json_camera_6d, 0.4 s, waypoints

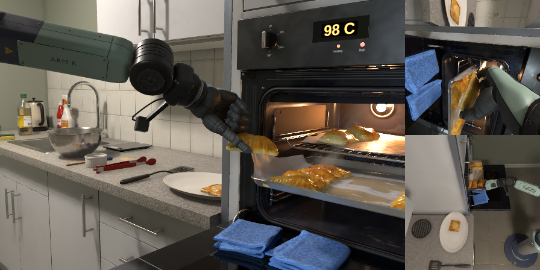R 89 17 717, 75 65 -11, 25 -12 96, 58, tips 15 -1 124, 15 98 125, 6 45 63, -10 43 56, -22 42 51. Camera 307, 1 -99 -13
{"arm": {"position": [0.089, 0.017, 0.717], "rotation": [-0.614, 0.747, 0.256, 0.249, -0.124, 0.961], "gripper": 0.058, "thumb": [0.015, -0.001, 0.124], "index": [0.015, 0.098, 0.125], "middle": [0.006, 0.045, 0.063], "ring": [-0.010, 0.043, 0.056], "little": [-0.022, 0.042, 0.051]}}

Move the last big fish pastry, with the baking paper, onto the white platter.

{"arm": {"position": [-0.001, 0.015, 0.797], "rotation": [-0.601, 0.736, 0.312, 0.340, -0.118, 0.933], "gripper": 0.042, "thumb": [0.015, 0.013, 0.125], "index": [0.015, 0.084, 0.127], "middle": [0.006, 0.045, 0.063], "ring": [-0.010, 0.043, 0.056], "little": [-0.021, 0.041, 0.052]}}
